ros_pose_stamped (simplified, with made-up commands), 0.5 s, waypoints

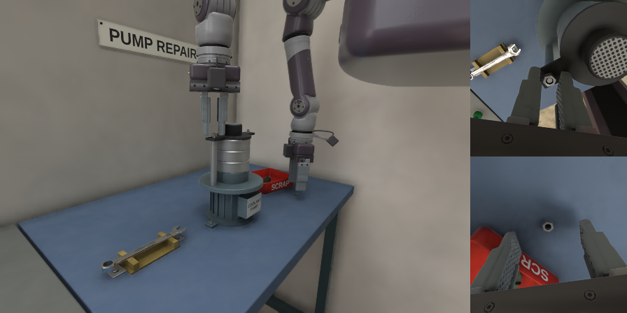R 312 -220 42, 1 0 -100, -64 77 0, 66. L 386 74 217, -1 0 -100, -65 -76 0, 20. Base. Camera 56 447 276, 58 -79 -23, -80 -60 3
right_pose: {position: {x: 0.3122, y: -0.2196, z: 0.0423}, orientation: {x: -0.337, y: 0.941, z: 0.001, w: 0.003}}
right_gripper: {position: 0.0664}
left_pose: {position: {x: 0.3857, y: 0.0743, z: 0.2170}, orientation: {x: 0.937, y: -0.349, z: -0.003, w: 0.000}}
left_gripper: {position: 0.0205}
base: {forward: 0.0000, left: 0.0000, turn_left: 0.000}

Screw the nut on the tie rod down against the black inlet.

left_pose: {position: {x: 0.3855, y: 0.0739, z: 0.2169}, orientation: {x: 0.759, y: -0.651, z: -0.004, w: 0.001}}
left_gripper: {position: 0.0085}
base: {forward: 0.0001, left: 0.0000, turn_left: 0.000}
